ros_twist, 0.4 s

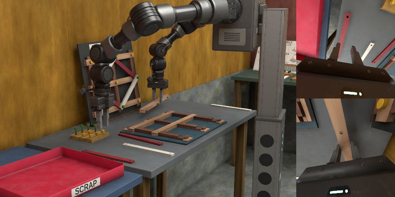R 547 -266 860, 1 -1 -100, 100 2 1, 29. L 481 560 932, 0 0 -100, -15 -99 0, 34. Base. Camera -352 2195 1432, 35 -91 -21, -93 -36 0

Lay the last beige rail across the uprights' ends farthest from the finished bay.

right_twist: {linear: {x: -0.174, y: 0.151, z: 0.017}, angular: {x: 0.01, y: 0.01, z: -0.12}}
right_gripper: {position: 0.000}
left_twist: {linear: {x: 0.000, y: 0.000, z: 0.000}, angular: {x: 0.00, y: 0.00, z: 0.00}}
left_gripper: {position: 0.034}
cmd_vel: {linear: {x: 0.000, y: 0.000}, angular: {z: 0.000}}
